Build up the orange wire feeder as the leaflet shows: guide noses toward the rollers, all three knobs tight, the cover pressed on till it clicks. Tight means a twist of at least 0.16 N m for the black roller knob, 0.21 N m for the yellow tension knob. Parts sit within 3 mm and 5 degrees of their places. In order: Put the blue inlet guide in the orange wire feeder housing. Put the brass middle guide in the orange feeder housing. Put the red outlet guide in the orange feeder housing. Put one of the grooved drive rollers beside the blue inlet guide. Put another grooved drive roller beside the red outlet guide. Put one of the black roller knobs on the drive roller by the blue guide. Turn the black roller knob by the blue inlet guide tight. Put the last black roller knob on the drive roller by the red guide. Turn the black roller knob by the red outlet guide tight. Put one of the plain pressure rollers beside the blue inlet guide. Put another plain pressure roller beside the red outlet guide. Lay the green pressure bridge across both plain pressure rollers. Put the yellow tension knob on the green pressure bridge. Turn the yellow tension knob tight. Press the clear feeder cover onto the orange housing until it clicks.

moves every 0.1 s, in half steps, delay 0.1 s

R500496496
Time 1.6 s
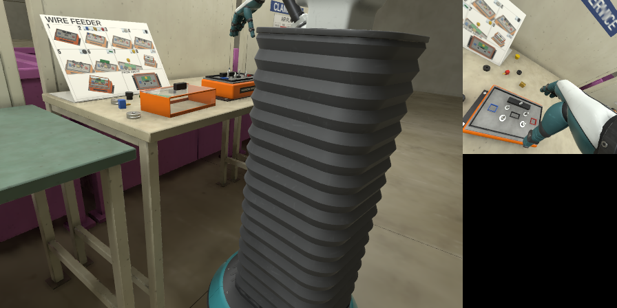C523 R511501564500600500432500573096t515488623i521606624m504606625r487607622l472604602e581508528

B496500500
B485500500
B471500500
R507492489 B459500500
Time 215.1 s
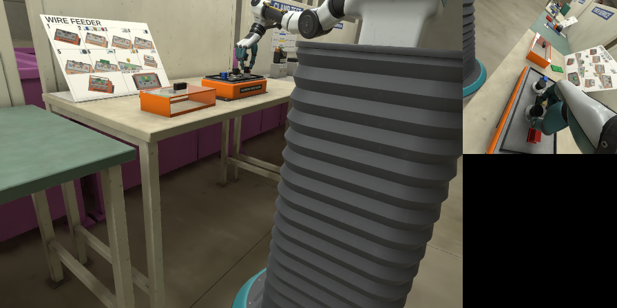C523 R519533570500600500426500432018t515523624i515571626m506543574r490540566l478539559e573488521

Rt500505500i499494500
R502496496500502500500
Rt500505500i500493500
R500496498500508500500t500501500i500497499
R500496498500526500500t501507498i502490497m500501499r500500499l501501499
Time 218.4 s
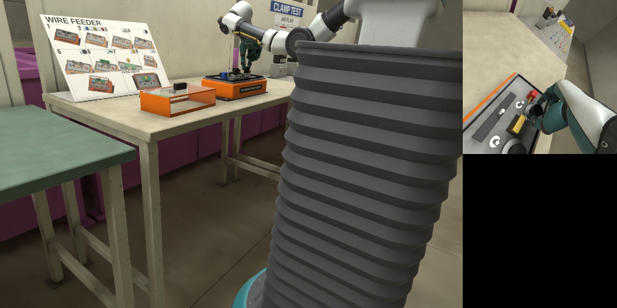C523 R519533571499600499537501593017t516525624i516569626m506545563r490543556l478542551e564510491

R500496498500378500500t500499500i500502500m500499505r500499502l500500502
R500496498502380500500i500501500m500499506r500498506l501498505
R500496498502382502500m500500506r500499504l500499503
R500496496500384502500m500499506r500497504l500498505
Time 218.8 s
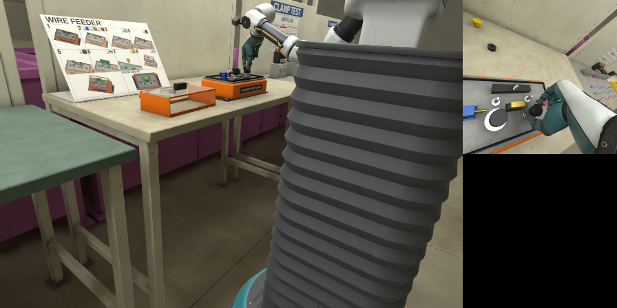C523 R519533571501600500453501588019t515523624i515571626m506544568r490542560l479541554e581516496

R500496496498384502500r500498504
R500496496498384502500m500499503l501499503
R500494498498386502500m500500502r500500502l501500502
R500494498498388502500r500500502
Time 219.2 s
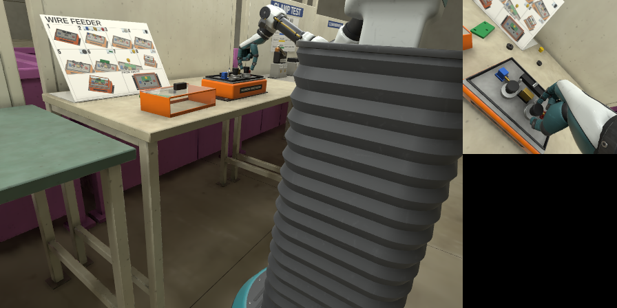C523 R519533570501600500401501516019t515523624i515571626m506543573r490540564l479539559e590509510

R500494498498390502500
R500494498498404502500r500501501
R500492496500430502500
R500494496500454500500
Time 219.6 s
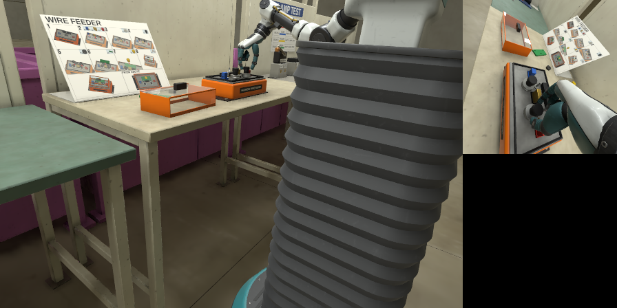C523 R519533571500600500413500451019t515523624i515571626m506543574r490540566l479539559e580495519

R502496496500460500500
R502494496500466500500
R500494496500480500500
R500496496
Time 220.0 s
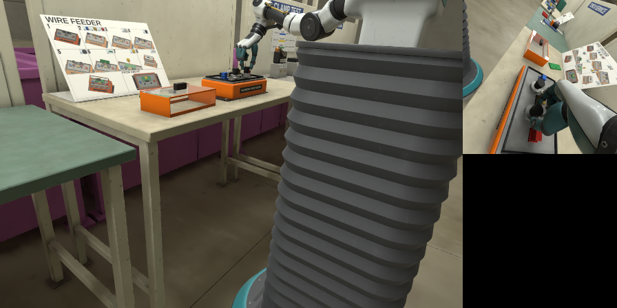C523 R519533571500600500426500433019t515523624i515571626m506543574r490540566l479539559e573488521

hold
hold
Rt500503500i500495499
R502496496500502500500t500505500i500494499
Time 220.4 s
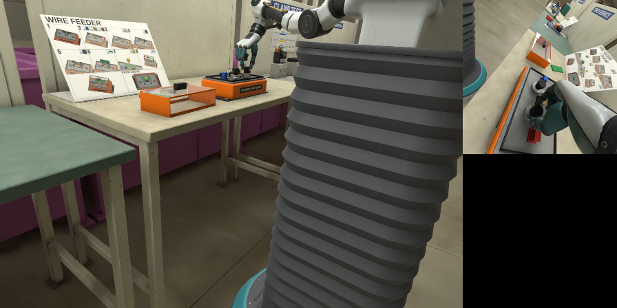C523 R519533570500600500427500432018t515524624i516570626m506543574r490540566l479539559e573488521

R500496496500504500500i500494500
R500496498500508500500t500504500i500499500
R502496498502526500500t500502499i500498499
R502496498502550500500t500510497i501491497m500500498r500500498l500500498
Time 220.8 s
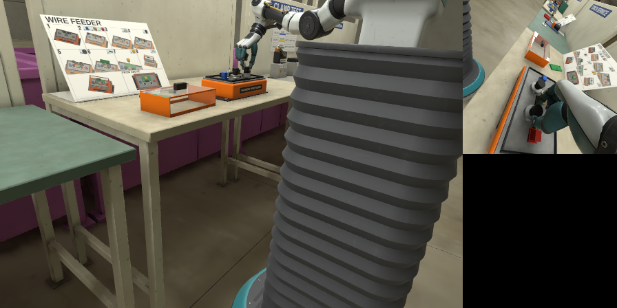C523 R519533571500600500421500439013t515527624i516567625m506543574r490540566l479539559e576491520

R502496496500574500500t501516495i502483495m500500497r500500497
R500496498500592500500t502518495i503480494m500500497r500500497l501500497
R500496498500602500500m500500497r500500497
R500496498500608500500i502481494m500500497r500500497l501501498
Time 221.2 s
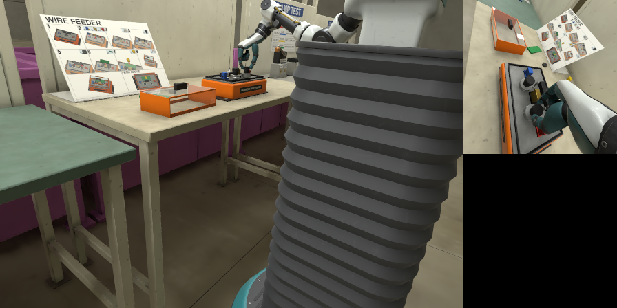C523 R519533571501600500400501505010t515529624i517566625m506543570r490540562l479539556e589505513

R500496498500612500500m500500497r500500497l500500498
R500496498500614500500m500500497r500500497l500500498
R500496498500616500500
R502496498502618498500m500500497r500501497l500501498
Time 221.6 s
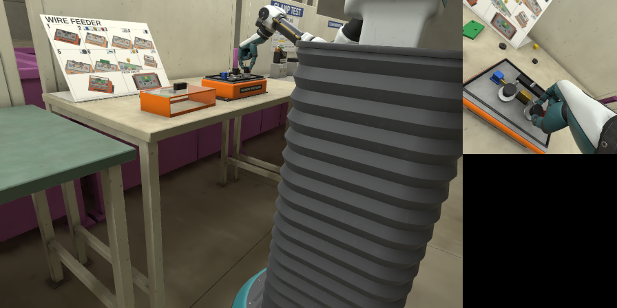C523 R519533570500600499428501569010t515529624i515565625m506543567r490540559l479540554e586515500

R502498498502620498500
R502498498500622498500
R502496498500620498500m500501498r499501499l500501498
R502496498500620496500
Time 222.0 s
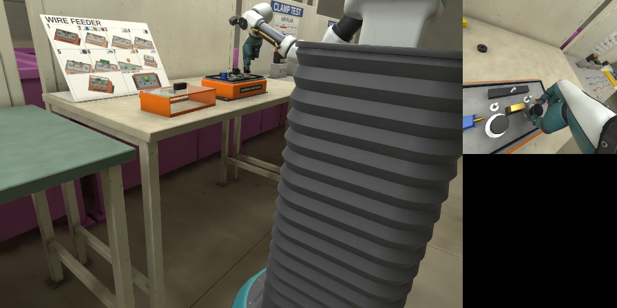C523 R519533571499600499506501600011t516529624i515565625m506544564r490541557l478541552e569513491

R502496498500612496500
R502496496502582498500m500501499r500502499
R502496496502552500500
R502496496500538500500
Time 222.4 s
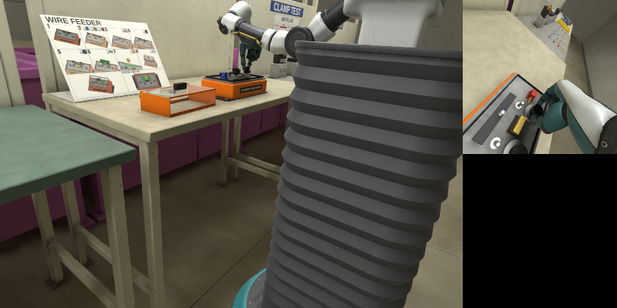C523 R519533571499600500562500578011t516528624i515565625m506545562r490543556l478542551e557503493

R502496496500534500500
R502496496500522500500
hold
hold
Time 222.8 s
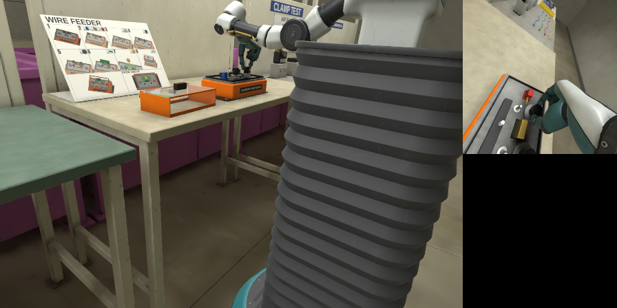C523 R519533571500600500574500567012t516528624i515565625m506545562r490543556l478542551e554499495

R500496496500498500500t501516495i502484495
R500496498500494500500t500507498i501493498
R500496498500474500500t500499500i500501500
R502496496500448500500t500498500i500503500
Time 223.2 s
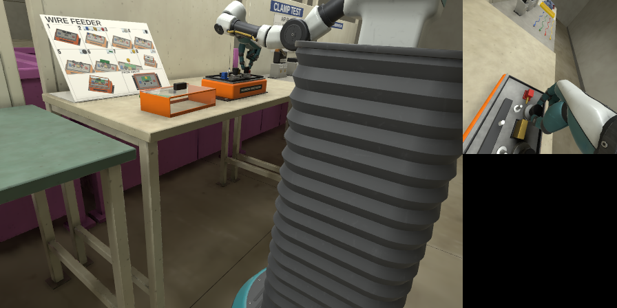C523 R519533571500600500566500575014t516527624i515566625m506545562r490543556l478542551e555501494

R502496496500416502500t500497500i500503500
R502498496500390502500
R500496498500380500500t499498500m500499502r500499501l500499501
R500496498502378500500i500501500m500499506r500499502
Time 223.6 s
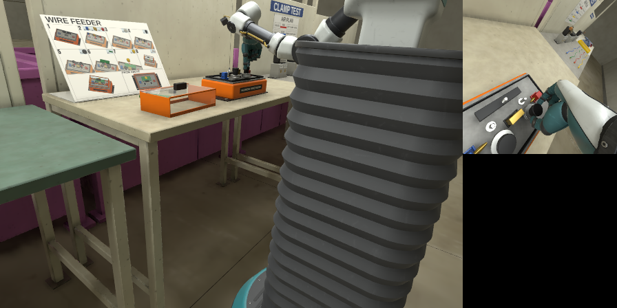C523 R519533570500600499495501600017t516524624i515569625m506544564r490543556l478541551e568513491

R500496498502378502500i500501500r500498506l500499504
R500496498500380502500i500501500m500500506r500499504
R498494498500382502500m500500502r500499506l501499506
R498494496500384502500m500500502r500499505l501500503
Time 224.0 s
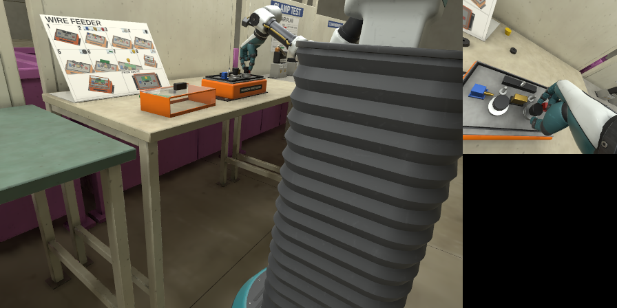C523 R519533571501600500429501570018t515524624i515570625m506544570r490541562l478540556e585515499

R500496496500384502500m500500502r500499503l500500503
R500494498498386502500r500500502l500500502
R500494498498390502500m500500502
R498492498498392502500m500500502
